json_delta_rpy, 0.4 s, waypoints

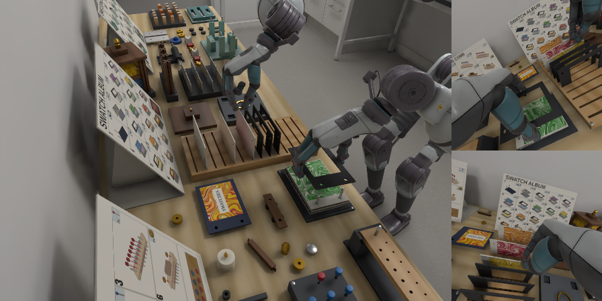R 869 -72 136, 15 27 -95, 93 -37 5, 0, tips 21 45 153, 24 72 155, 9 54 92. L 791 195 99, 4 -8 -100, -98 17 -5, 97, tips 22 2 154, 29 -117 155, 6 -114 155. Base. Camera 1245 590 650, -33 -66 -67, -89 45 -1

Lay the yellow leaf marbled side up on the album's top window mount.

{"right": {"position": {"x": -0.3, "y": 0.0, "z": -0.3}, "rotation": {"roll": 0.0, "pitch": 0.0, "yaw": -0.1}, "thumb": {"thumb_x": 0.1, "thumb_y": -0.1, "thumb_z": 0.0}, "middle": {"middle_x": 0.0, "middle_y": 0.0, "middle_z": 0.1}}, "left": {"position": {"x": -1.1, "y": 0.9, "z": -14.0}, "rotation": {"roll": 0.0, "pitch": 1.5, "yaw": 0.2}, "grip": 0.69, "thumb": {"thumb_x": 0.0, "thumb_y": -18.0, "thumb_z": 1.0}, "index": {"index_x": 0.0, "index_y": 13.0, "index_z": 1.0}, "middle": {"middle_x": 0.0, "middle_y": 3.0, "middle_z": 0.0}}, "base": {"forward": 0.0, "left": 0.1, "turn_left": 0.0}}
